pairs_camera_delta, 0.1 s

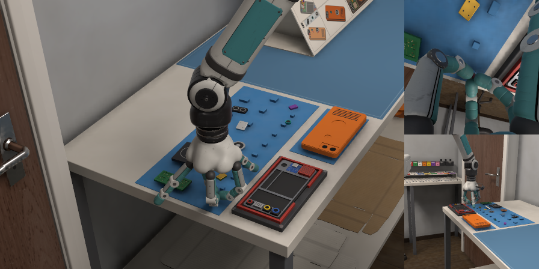R 29 123 1336, 7 82 56, 44 48 -76, 7, tips 0 -10 132, 106 -35 136, 7 9 133, -7 10 132, -110 -36 132. Base. Camera 874, -6 -82 -57

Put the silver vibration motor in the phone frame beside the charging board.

position x=+0 y=-8 z=-4 rotation rx=+0.0 ry=+0.0 rz=+0.0 grip=-2 thumb thumb_x=+0 thumb_y=+1 thumb_z=+0 index index_x=+4 index_y=-1 index_z=-4 middle middle_x=-1 middle_y=-1 middle_z=+0 ring ring_x=+1 ring_y=+0 ring_z=-1 little little_x=+2 little_y=+1 little_z=+1
